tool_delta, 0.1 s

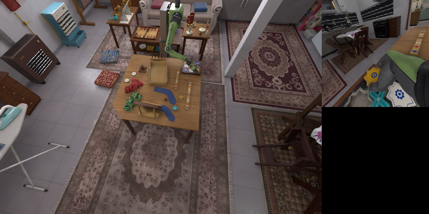R 477 1427 1406, 69 71 14, 21 -1 -98, 32, tips 14 15 124, 15 79 125, 6 45 62, -11 43 56. Base. Camera 1482, -2 87 49, 100 3 0

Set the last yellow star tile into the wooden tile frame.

R493500507500500502484t502518497i502481497m500499501r500500500 B500500500
